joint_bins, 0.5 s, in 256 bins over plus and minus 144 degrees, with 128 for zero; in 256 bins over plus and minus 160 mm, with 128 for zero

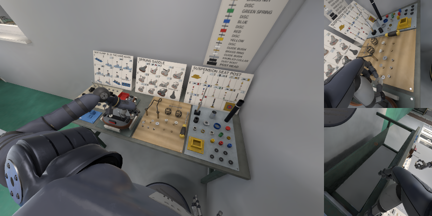R joints -50 12 -5 100 125 -31 135, 229 -164 702, 95 -2 -30, -5 98 -22, 96, tips 15 -12 123, 21 106 124, 4 106 125, -13 107 122, -28 104 102. L joints -39 60 32 116 86 -61 -31, 360 406 908, -6 -5 -100, -81 58 2, 9, tips 18 -29 108, 18 -62 109, 6 -45 63, -10 -42 56, -22 -42 51. Torso joints 739. Head 32 49. Camera 116 41 1448, 56 35 -75, 52 -85 0

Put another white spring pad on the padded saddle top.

128 128 128 128 128 128 128 255 128 128 128 128 128 128 128 128 128 128 128 128 128 128 128 125 123 141 122 132 122 118 0 128 128 128 128 128 128 128 128 128 128 128 128 128 128 128 128 128 128
